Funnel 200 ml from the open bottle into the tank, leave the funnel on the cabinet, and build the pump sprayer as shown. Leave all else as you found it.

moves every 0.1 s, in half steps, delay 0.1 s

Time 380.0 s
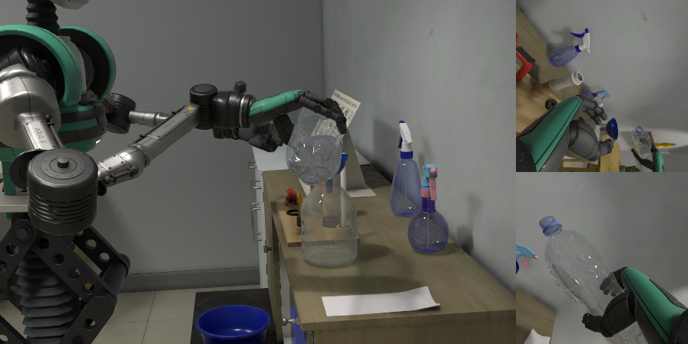C512 R527546534568569475571430501052t527512624i519580625m505578628r487582622l473588610e430550476 L508554629518484403407465488035t515478624i524428626m506429626r490460566l479461559e399550707

hold
hold
R498496500
hold
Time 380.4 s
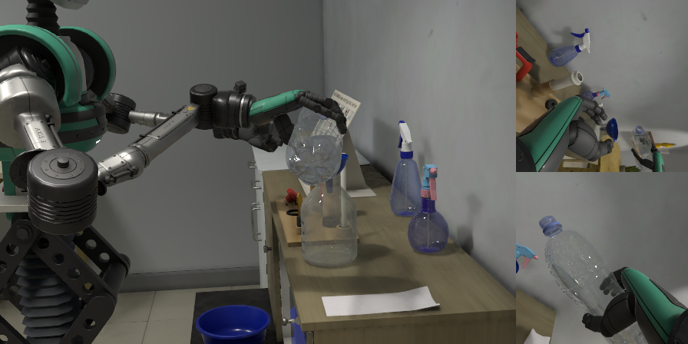C512 R527546534568569475571430501052t527512624i519580625m505578628r487582622l473588610e430550476 L508554629518484403407465488035t515478624i524428626m506429626r490460566l479461559e399550707

hold
hold
hold
hold
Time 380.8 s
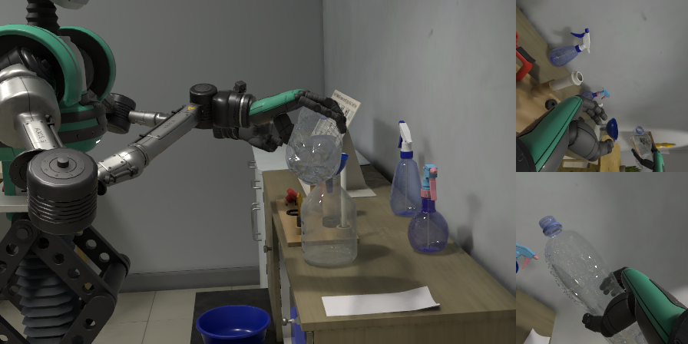C512 R527546534568569475571430501052t527512624i519580625m505578628r487582622l473588610e430550476 L508554629518484403407465488035t515478624i524428626m506429626r490460566l479461559e399550707

hold
R500496500498500502500
R500494502
R498494502496500502500
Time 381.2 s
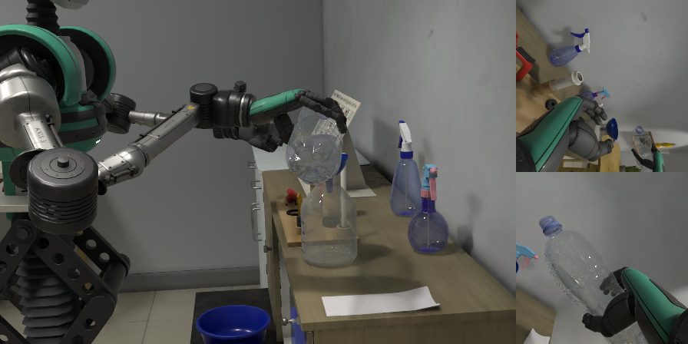C512 R527546534568569475572430501052t527512624i519580625m505578628r487582622l473588610e430550476 L508554629518484403407465488035t515478624i524428626m506429626r490460566l479461559e399550707

R498494502
hold
R498496500498500500500
hold
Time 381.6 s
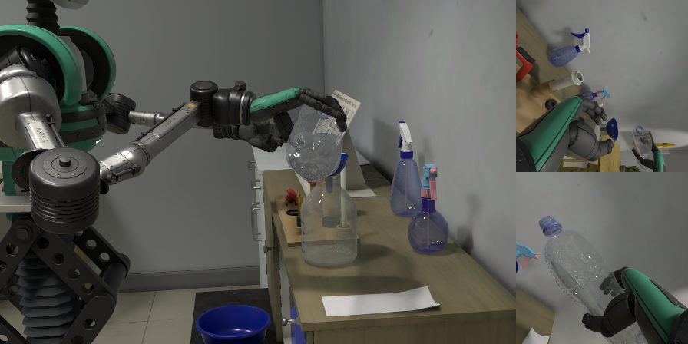C512 R527545534567569474572431502052t527512624i519580625m505578628r487582622l473588610e431550476 L508554629518484403407465488035t515478624i524428626m506429626r490460566l479461559e399550707

hold
hold
hold
hold
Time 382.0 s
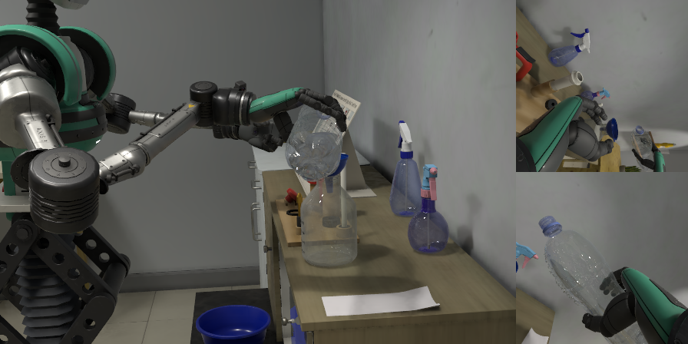C512 R527545534568569474572430502052t527512624i519580625m505578628r487582622l473588610e431550476 L508554629518484403407465488035t515478624i524428626m506429626r490460566l479461559e399550707

hold
hold
hold
R500496502
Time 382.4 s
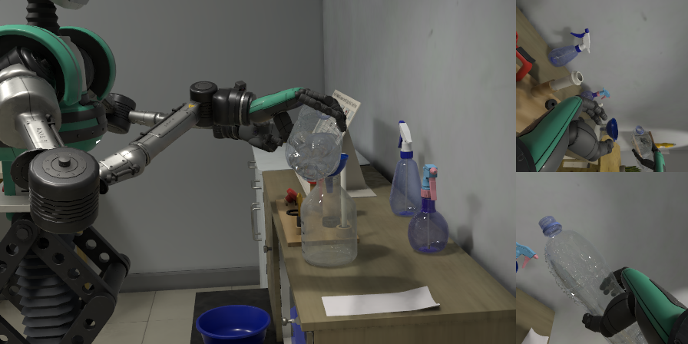C512 R527545534568569474572430502052t527512624i519580625m505578628r487582622l473588610e431550476 L508554629518484403407465488035t515478624i524428626m506429626r490460566l479461559e399550707

hold
hold
R498496500
hold
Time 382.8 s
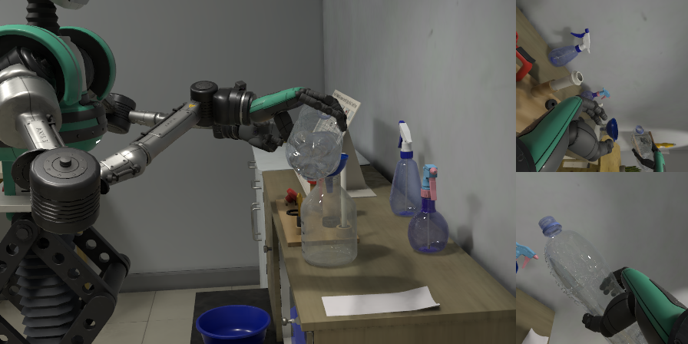C512 R528545534567569474572430502052t527512624i519580625m505578628r487582622l473588610e431550476 L508554629518484403407465488035t515478624i524428626m506429626r490460566l479461559e399550707

hold
hold
hold
hold
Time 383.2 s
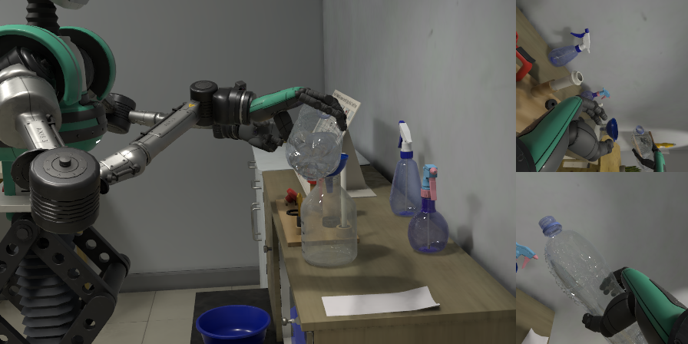C512 R527545534568569474572430502052t527512624i519580625m505578628r487582622l473588610e431550476 L508554629518484403407465488035t515478624i524428626m506429626r490460566l479461559e399550707

R498496500496500500500
hold
hold
R498496502498500502500
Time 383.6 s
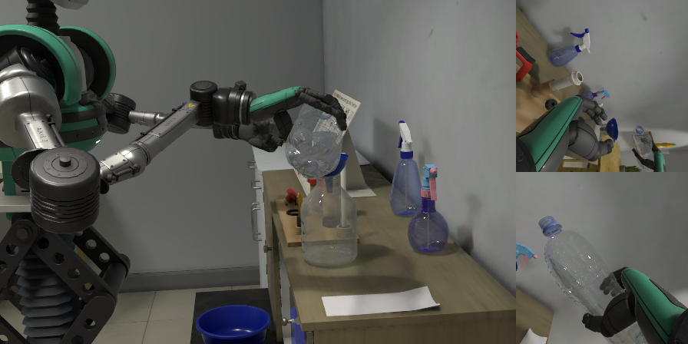C512 R527545534568568473572430502052t527512624i519580625m505578628r487582622l473588610e431550476 L508554629518484403407465488035t515478624i524428626m506429626r490460566l479461559e399550707

hold
hold
hold
hold
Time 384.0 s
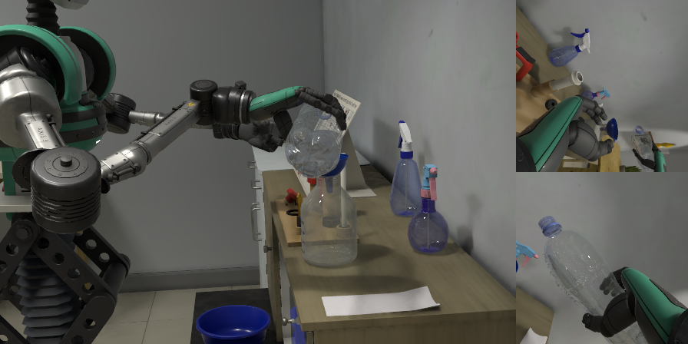C512 R527545534567569473572431503052t527512624i519580625m505578628r487582622l473588610e431550477 L508554629518484403407465488035t515478624i524428626m506429626r490460566l479461559e399550707

hold
hold
hold
hold
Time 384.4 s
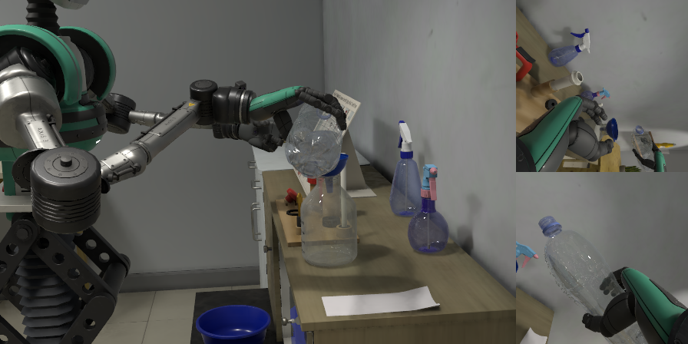C512 R527545534567569473572431503052t527512624i519580625m505578628r487582622l473588610e431550477 L508554629518484403407465488035t515478624i524428626m506429626r490460566l479461559e399550707

hold
hold
R500496500
hold
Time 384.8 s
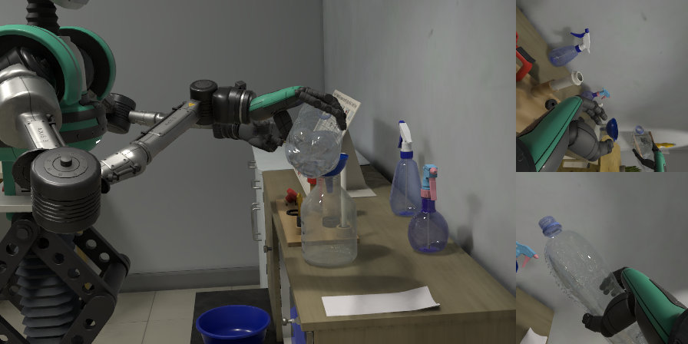C512 R527545534567569473572431503052t527512624i519580625m505578628r487582622l473588610e431550477 L508554629518484403407465488035t515478624i524428626m506429626r490460566l479461559e399550707

R498496500498500500500
Ri500482498m500474492r501494499
hold
hold
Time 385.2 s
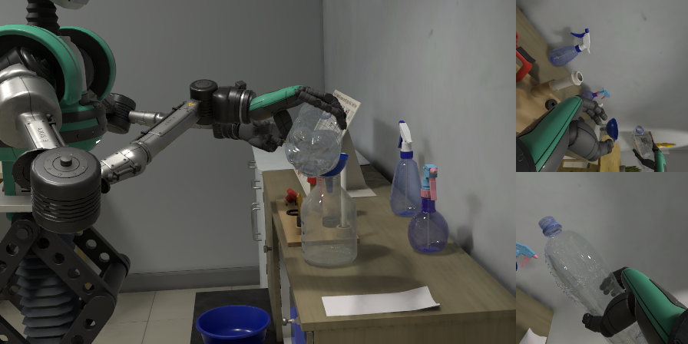C512 R527545534567569473572430503052t527512624i519580625m504578628r487582622l473588610e431550476 L508554629518484403407465488035t515478624i524428626m506429626r490460566l479461559e399550707

hold
hold
hold
hold
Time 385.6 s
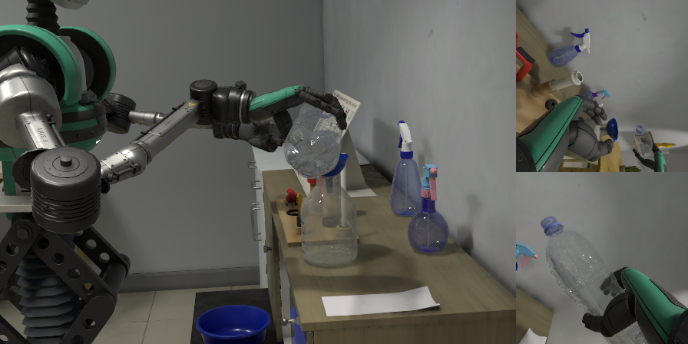C512 R527545534567569473572430503052t527512624i518581625m504578628r487582622l473588610e431550476 L508554629518484403407465488035t515478624i524428626m506429626r490460566l479461559e399550707

hold
hold
hold
hold
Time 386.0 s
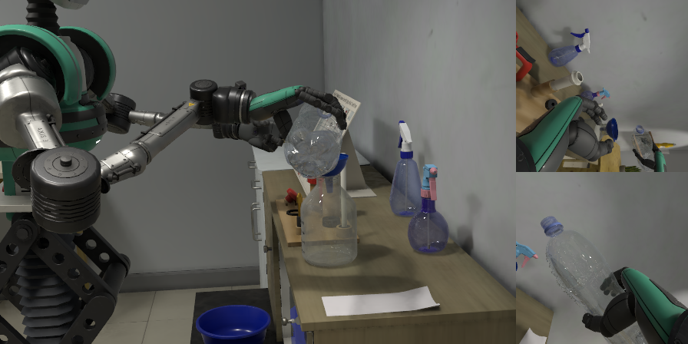C512 R527545534567569473572430503052t527512624i518581625m504578628r487582622l473588610e431550476 L508554629518484403407465488035t515478624i524428626m506429626r490460566l479461559e399550707

hold
hold
hold
R498496502
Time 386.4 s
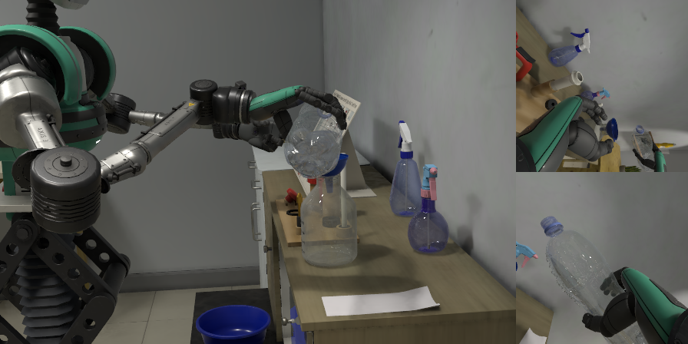C512 R527545534567569473572430503052t527512624i518581625m504578628r487582622l473588610e431550476 L508554629518484403407465488035t515478624i524428626m506429626r490460566l479461559e399550707

hold
hold
R498496500498500502500
hold
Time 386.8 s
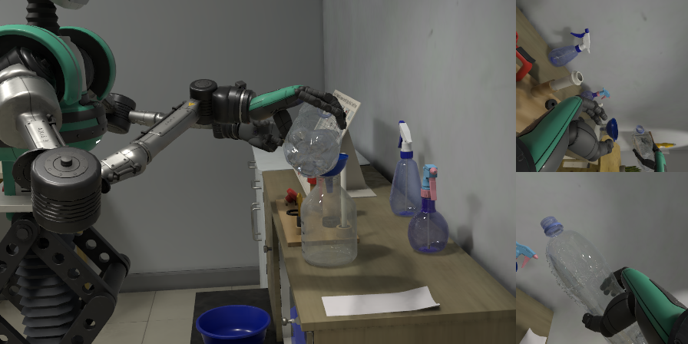C512 R527544534567569473572431503052t527512624i518581625m504578628r487582622l473588610e431550477 L508554629518484403407465488035t515478624i524428626m506429626r490460566l479461559e399550707

R498496500498500500500
hold
R500496502496500500500
hold
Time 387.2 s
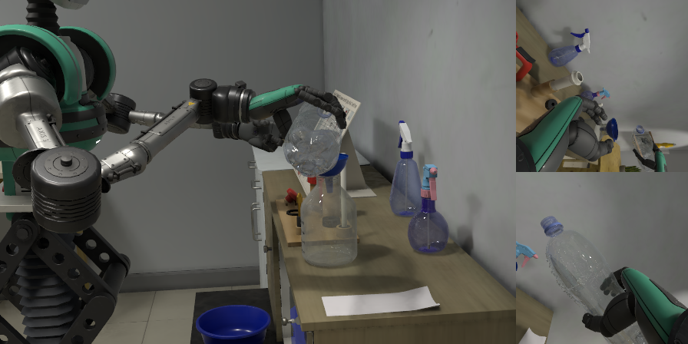C512 R527544534567568472572431503052t527512624i518581625m504578628r487582622l473588610e431550477 L508554629518484403407465488035t515478624i524428626m506429626r490460566l479461559e399550707

Rt493544487i502481497
R498498500
hold
hold
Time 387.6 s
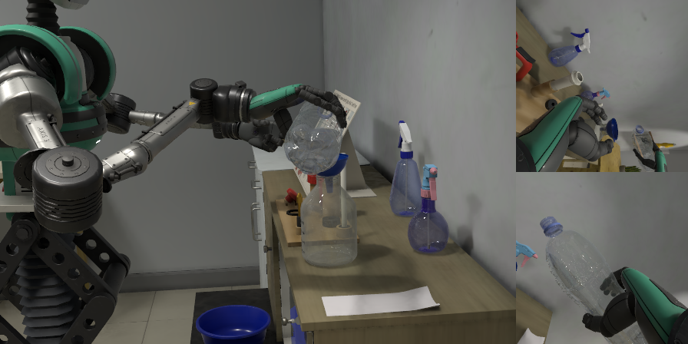C512 R527544534567568471572431504052t527512624i518580625m504578628r488582622l473588610e432550477 L508554629518484403407465488035t515478624i524428626m506429626r490460566l479461559e399550707

hold
hold
R498496500498500502500
hold
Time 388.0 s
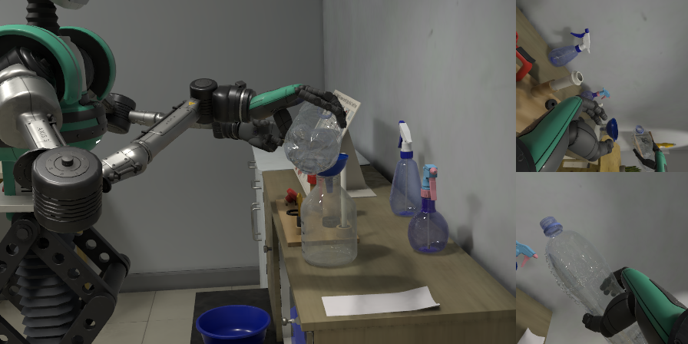C512 R527544534567568471572431504052t527512624i518580625m504578628r488582622l473588610e432550477 L508554629518484403407465488035t515478624i524428626m506429626r490460566l479461559e399550707

hold
hold
hold
hold
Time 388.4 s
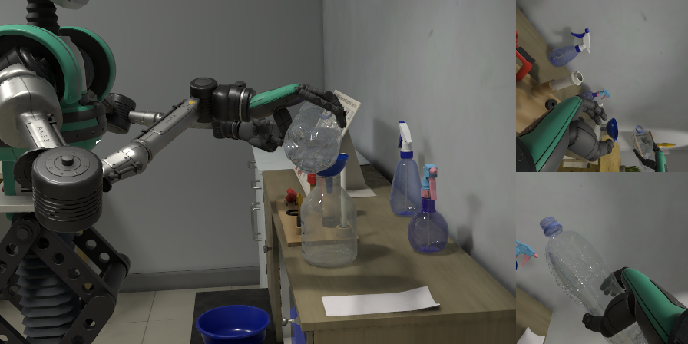C512 R527544534567568471572431505052t527512624i518580625m504578628r488582622l473588610e432550477 L508554629518484403407465488035t515478624i524428626m506429626r490460566l479461559e399550707

hold
hold
R498498502
hold
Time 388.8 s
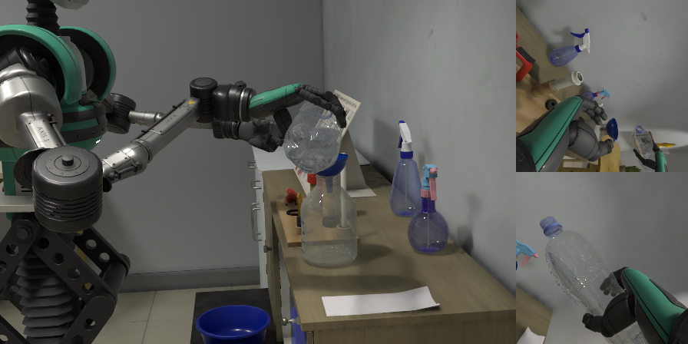C512 R527544534567568471572431505052t527512624i518580625m504578628r488582622l473588610e432550477 L508554629518484403407465488035t515478624i524428626m506429626r490460566l479461559e399550707

hold
R500498500
R500498500500500500500
hold
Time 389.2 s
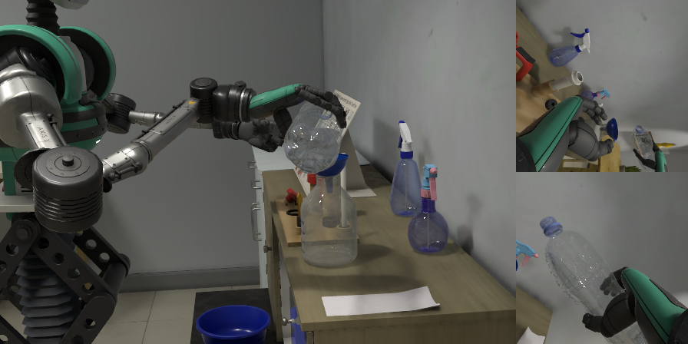C512 R527544534567568471572431504052t527512624i518580625m504578628r488582622l473588610e432550477 L508554629518484403407465488035t515478624i524428626m506429626r490460566l479461559e399550707

hold
hold
hold
R498498500
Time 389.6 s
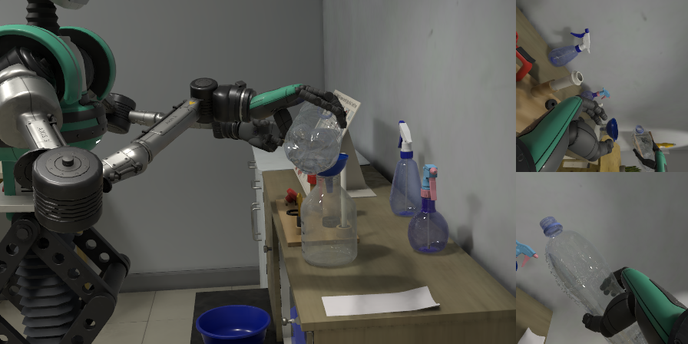C512 R527544534567568471572431504052t527512624i518580625m504578628r488582622l473588610e432550477 L508554629518484403407465488035t515478624i524428626m506429626r490460566l479461559e399550707

Rt493544487i502482498m501473492r499494499
hold
hold
hold
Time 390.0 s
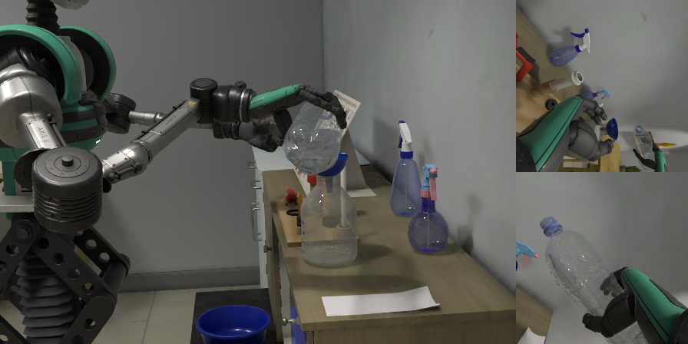C512 R527544534567568471572431504052t527512624i518580625m504578628r486581622l473588610e432550477 L508554629518484403407465488035t515478624i524428626m506429626r490460566l479461559e399550707

hold
hold
hold
hold
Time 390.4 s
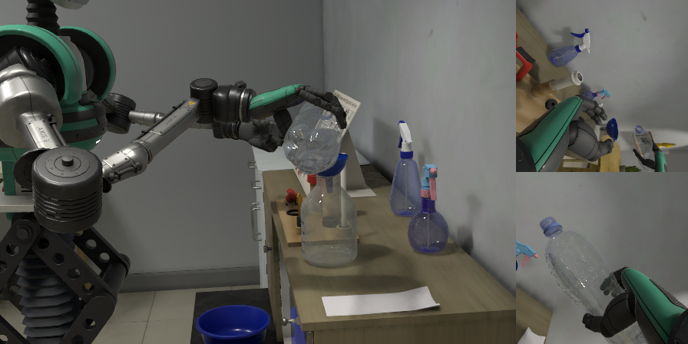C512 R527544534567568471572431504052t527512624i518580625m504578628r486581622l473588610e432550477 L508554629518484403407465488035t515478624i524428626m506429626r490460566l479461559e399550707

hold
hold
hold
hold
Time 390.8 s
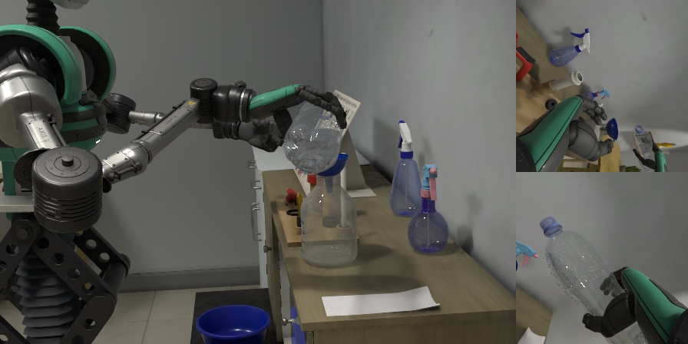C512 R527544534567568471572431504052t527512624i518580625m504578628r486581622l473588610e432550477 L508554629518484403407465488035t515478624i524428626m506429626r490460566l479461559e399550707

hold
R498496502498500500500
hold
hold
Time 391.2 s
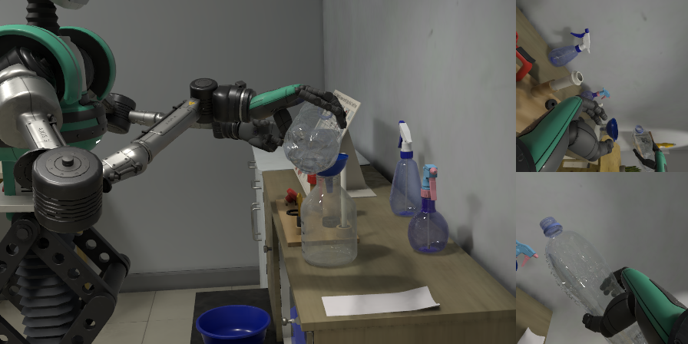C512 R527544534567568471572431504052t527512624i518580625m504578628r486581622l473588610e432550477 L508554629518484403407465488035t515478624i524428626m506429626r490460566l479461559e399550707

hold
hold
hold
hold
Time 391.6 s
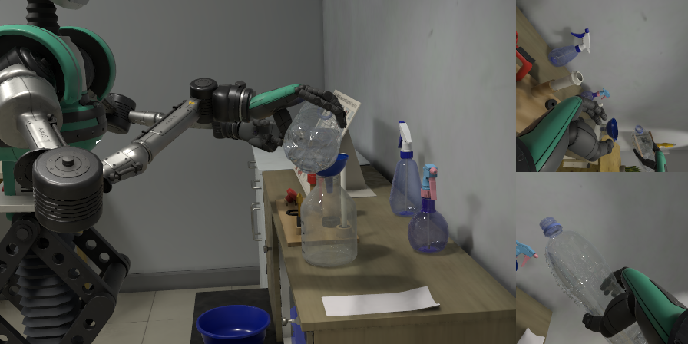C512 R527544534567568471572431504052t527512624i518580625m504578628r486581622l473588610e432550477 L508554629518484403407465488035t515478624i524428626m506429626r490460566l479461559e399550707

Rt492544487
hold
hold
hold
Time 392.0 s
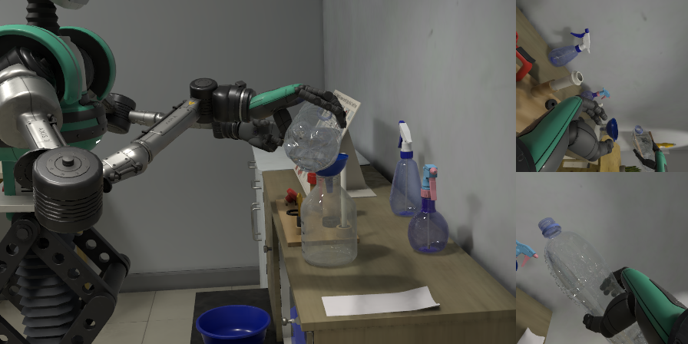C512 R527544534567568471572431504052t525512624i518580625m503578628r486582622l473588610e432550477 L508554629518484403407465488035t515478624i524428626m506429626r490460566l479461559e399550707

hold
R498496500
R498496500498500502500
hold
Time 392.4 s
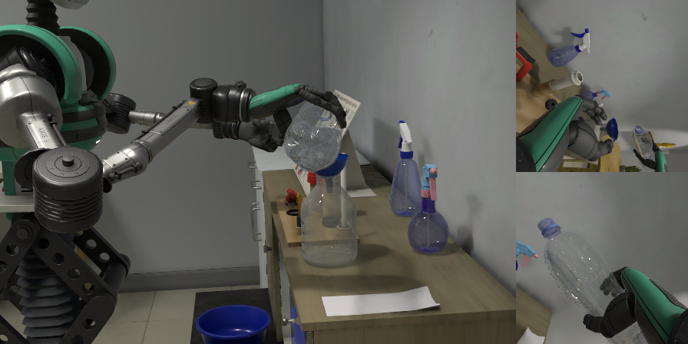C512 R527544534567568471572431505052t525512624i518580625m503578628r486582622l473588610e432550477 L508554629518484403407465488035t515478624i524428626m506429626r490460566l479461559e399550707

hold
Rt495545487i502481497r501494499
hold
hold
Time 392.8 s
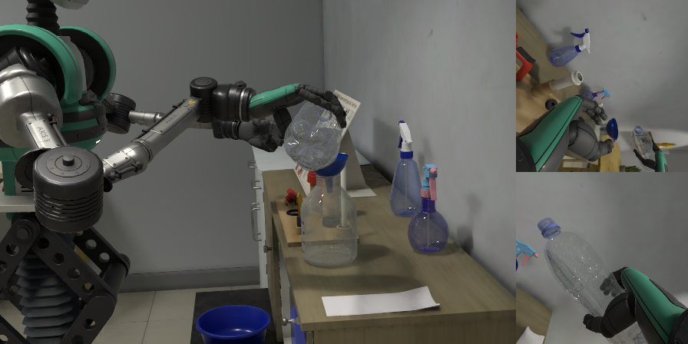C512 R527544534567568471573431505052t525512624i518580625m504578628r487582622l473588610e432550477 L508554629518484403407465488035t515478624i524428626m506429626r490460566l479461559e399550707

R498502500502500498500
R498508498506500498500
R498514496510500498500
R498516494512500498500
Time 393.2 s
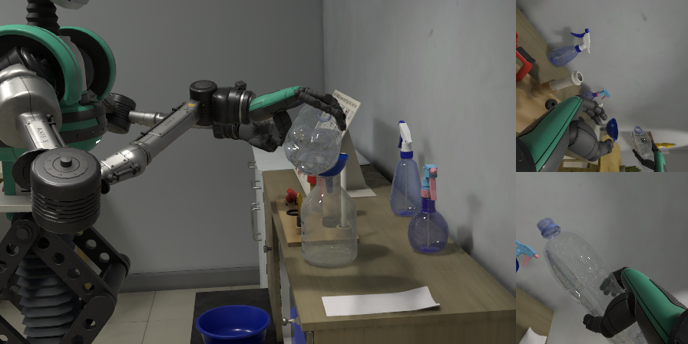C512 R527545534567568472572431503052t525512624i518580625m504578628r487582621l473588610e431550477 L508554629518484403407465488035t515478624i524428626m506429626r490460566l479461559e399550707

R498518496512500498500
R498516496512500498500
R498514498510500498500
R498508498506500498500
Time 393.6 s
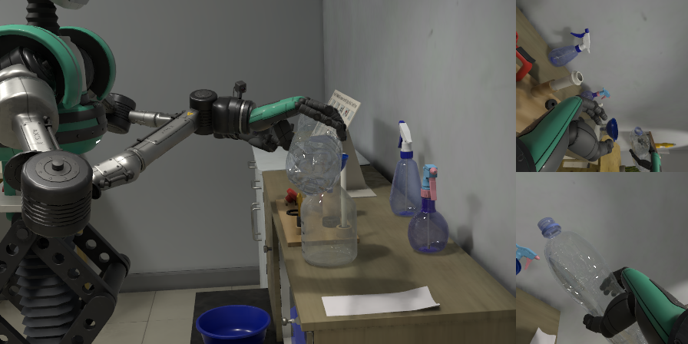C512 R527549533568570480571430496052t525512624i518580625m504578628r487582622l473588610e428551475 L508554629518484403407465488035t515478624i524428626m506429626r490460566l479461559e399550707

R498504500
R498500500500500500500
hold
hold
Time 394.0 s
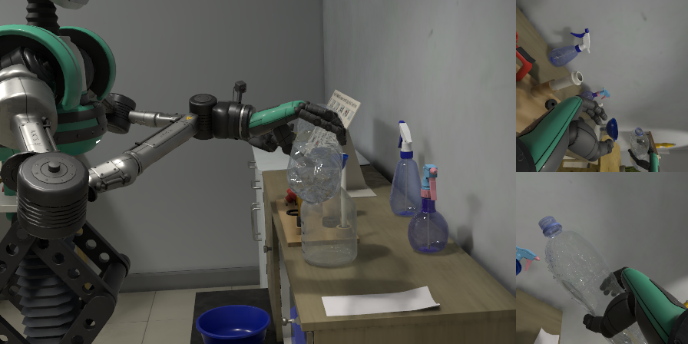C512 R527551533569570482570429494052t525512624i518580625m504578628r487582622l473588610e427551475 L508554629518484403407465488035t515478624i524428626m506429626r490460566l479461559e399550707

hold
hold
hold
hold
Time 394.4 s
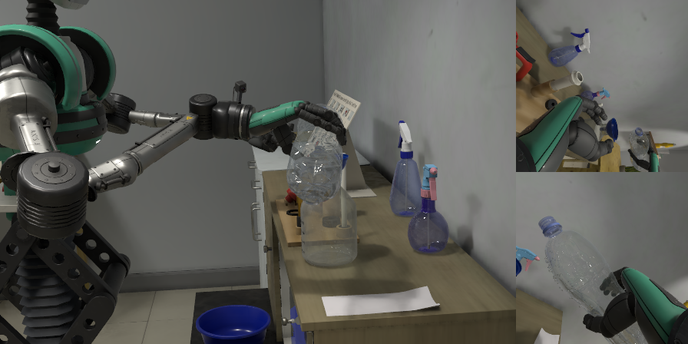C512 R527551533569570482571429494052t525512624i518580625m504578628r487582622l473588610e427551475 L508554629518484403407465488035t515478624i524428626m506429626r490460566l479461559e399550707

hold
hold
hold
hold
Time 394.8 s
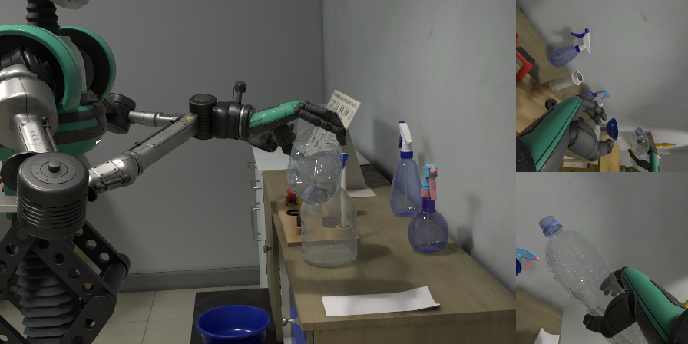C512 R527551533569570482571429494052t525512624i518580625m504578628r487582622l473588610e427551475 L508554629518484403407465488035t515478624i524428626m506429626r490460566l479461559e399550707

R498504500494502502500
R496512500492502502500
R496514500492504502500
R496514498492504502500e502500500
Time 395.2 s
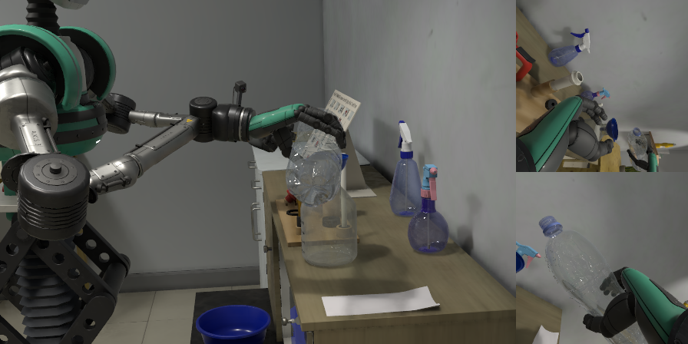C512 R527552533568570479571430495052t525512624i518580625m504578628r487582622l473588610e427552475 L508554629518484403407465488035t515478624i524428626m506429626r490460566l479461559e399550707

R494514498492504502500
R494514498492504502500
R496514500492504502500
R496512500492504502500
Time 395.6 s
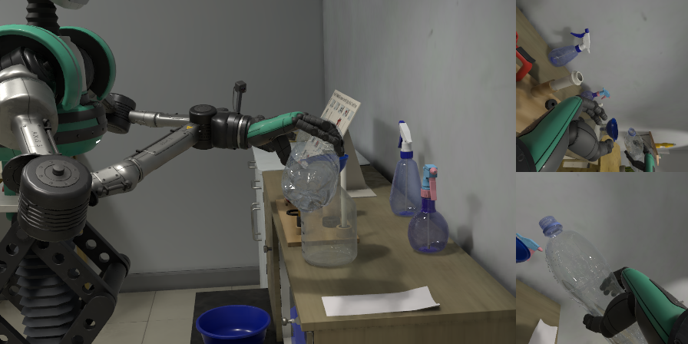C512 R526556532567569474571430496052t525512624i518580625m504578628r487582622l473588610e427552476 L508554629518484403407465488035t515478624i524428626m506429626r490460566l479461559e399550707

R496504500492502502500
R498494502492500502500
R500488502492500502500
R500488502492500502500
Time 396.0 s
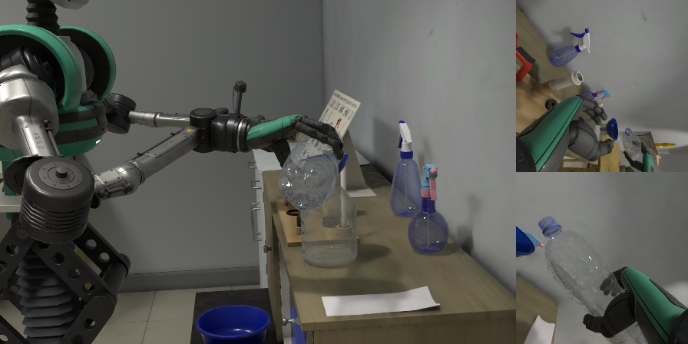C512 R526557532566568470571430499052t525512624i518580625m504578628r487582622l473588610e427553477 L508554629518484403407465488035t515478624i524428626m506429626r490460566l479461559e399550707

R498490502492500502500
R498488502492500502500
R498488502492500502500
R500488502494500502500
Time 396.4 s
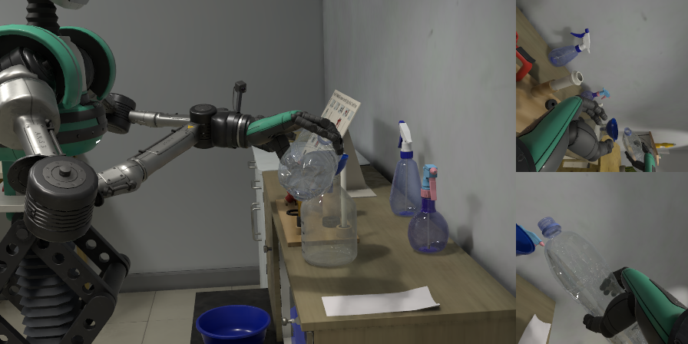C512 R526555532566567466572431502052t525512624i518580625m504578628r487582621l473588610e429553477 L508554629518484403407465488035t515478624i524428626m506429626r490460566l479461559e399550707

hold
hold
hold
hold
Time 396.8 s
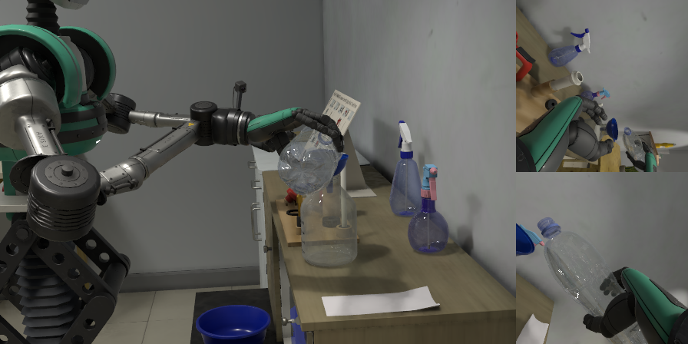C512 R526554532565567465572431503052t525512624i518580625m504578628r487582621l473588610e429553478 L508554629518484403407465488035t515478624i524428626m506429626r490460566l479461559e399550707

hold
hold
hold
hold
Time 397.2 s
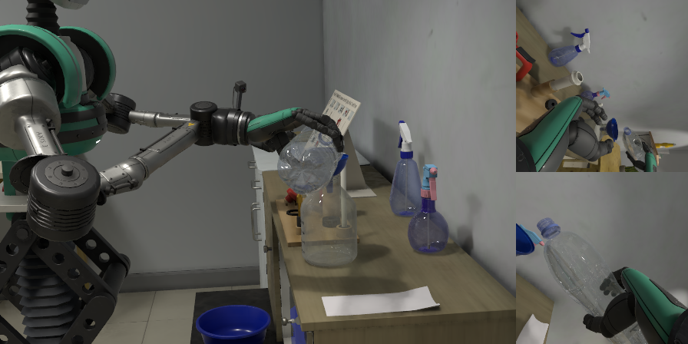C512 R526554532565567465572431503052t525512624i519580625m504578628r487582621l473588610e429553478 L508554629518484403407465488035t515478624i524428626m506429626r490460566l479461559e399550707

hold
hold
hold
hold
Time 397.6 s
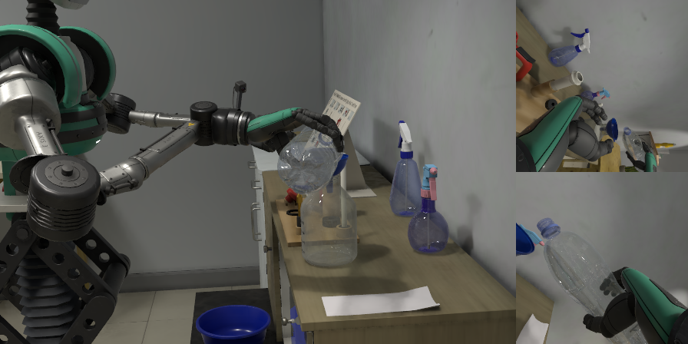C512 R526554532565567465572431503052t525512624i519580625m504578628r487582621l473588610e429553478 L508554629518484403407465488035t515478624i524428626m506429626r490460566l479461559e399550707

hold
hold
hold
hold
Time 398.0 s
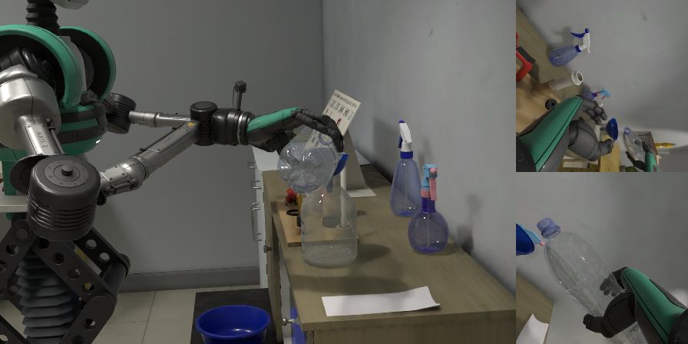C512 R526554532565567465572431503052t525512624i519580625m504578628r487582621l473588610e429553478 L508554629518484403407465488035t515478624i524428626m506429626r490460566l479461559e399550707

R498496500498500500500
hold
R498496502498498502500
R498496502498498502500
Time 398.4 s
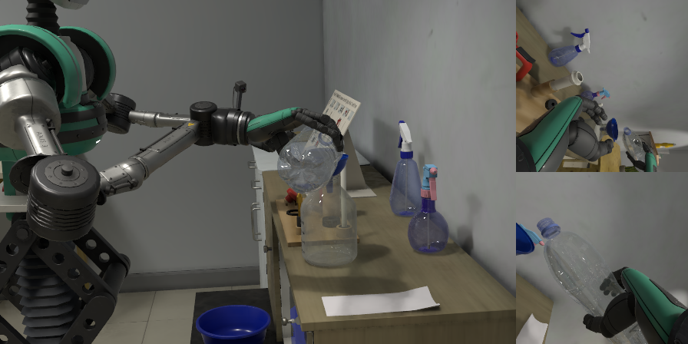C512 R526554532566567465572431504052t525512624i519580625m504578628r487582621l473588610e429553477 L508554629518484403407465488035t515478624i524428626m506429626r490460566l479461559e399550707

hold
R500496500498500500500
hold
R498496502498500500500
